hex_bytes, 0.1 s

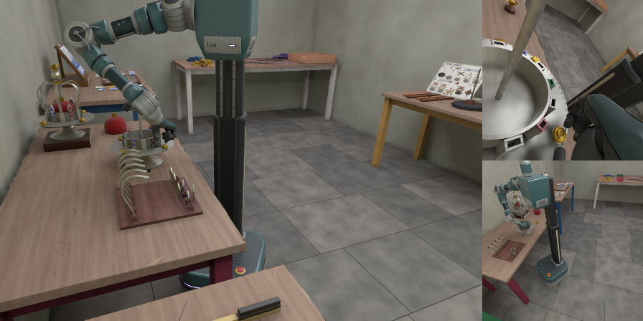R -301 475 1213, 0 100 1, 40 0 92, 17, tips 16 25 106, 18 69 107, 6 44 65, -10 41 57, -22 40 52. Base. Camera 1308, 1 40 92, 100 -3 0

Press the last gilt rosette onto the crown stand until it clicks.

7FE7CA811800800800D1C80080080080080080080080781F800800800800800800800800800
